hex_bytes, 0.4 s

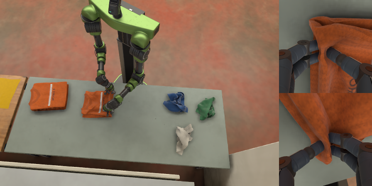R -256 1771 787, 0 100 0, -91 0 41, 4, tips 0 -9 141, 12 11 145, -12 11 145. L -262 1770 587, 0 100 0, -100 0 2, 4, tips 0 9 141, 12 -13 145, -12 -12 145. Base. Camera 2599, 1 91 40, 100 -2 0

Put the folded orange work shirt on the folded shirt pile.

7FE8055EA800800800FFF8008008008007EF7FE8008008007FD8005EF800800800FFF8007F17FA800800800800800800800800800
